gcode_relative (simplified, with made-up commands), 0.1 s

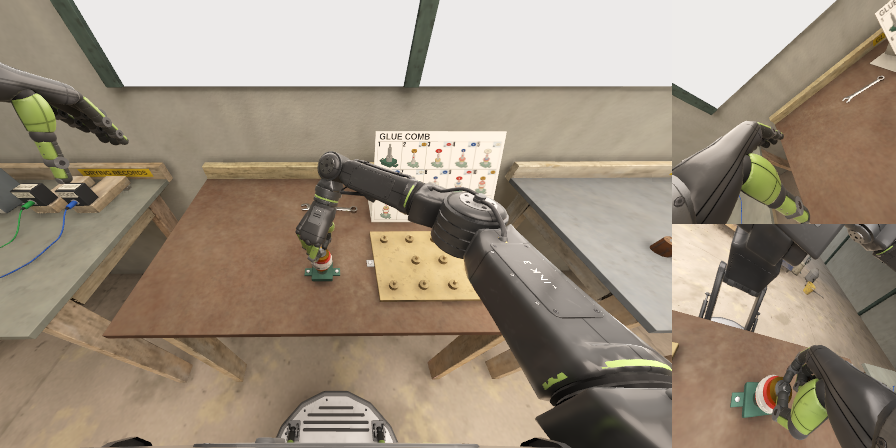R 459 42 84, 1 1 -100, -88 47 0, 4, tips 18 33 106, 18 61 108, 6 43 70, -10 40 62, -21 39 56. L 433 393 380, 0 0 -100, -100 0 0, 96, tips 15 12 123, 21 -106 124, 4 -106 125, -13 -107 122, -28 -104 102. Base. Head 0 46. Camera 104 4 562, 69 0 -72, 0 -100 0

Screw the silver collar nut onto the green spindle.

T1 G91 G1 X0.6 Y-0.3 Z0.3 A0.2 B0.0 C-9.4 S0.0
T1 M100 (middle) 0.0 0.0 -1.0
T1 M100 (little) -0.7 -0.1 -1.3
